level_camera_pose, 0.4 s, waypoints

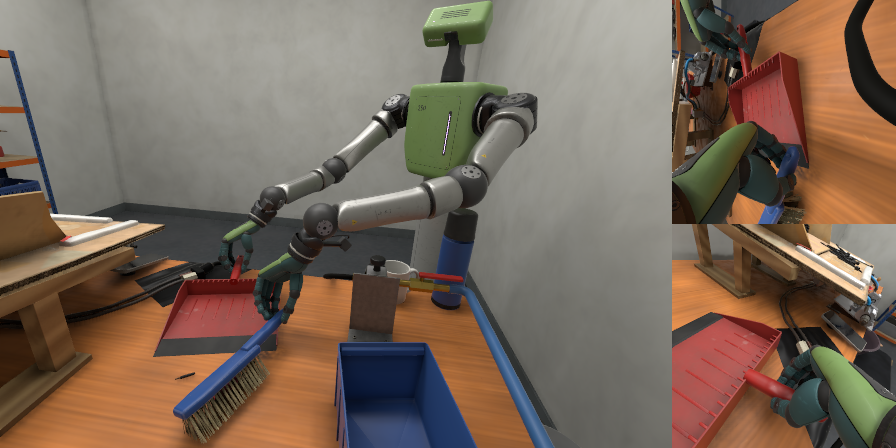R -256 426 769, 9 93 -36, -97 0 -24, 16, tips 16 32 124, 20 63 125, 4 62 125, -13 60 121, -28 59 109. L -98 410 542, -6 84 -54, 74 -33 -59, 16, tips 15 -31 124, 18 -63 126, 4 -61 125, -12 -55 121, -28 -57 109. Camera 477, 2 34 94, 100 -5 0
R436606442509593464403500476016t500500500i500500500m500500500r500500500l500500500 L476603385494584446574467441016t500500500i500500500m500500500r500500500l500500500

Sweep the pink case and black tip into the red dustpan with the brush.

R428606440513593466407500464001t501533485i501482493m500492497r500496499l500499500 L479602382478585452559472424001t500472488i502523490m501511495r501502498
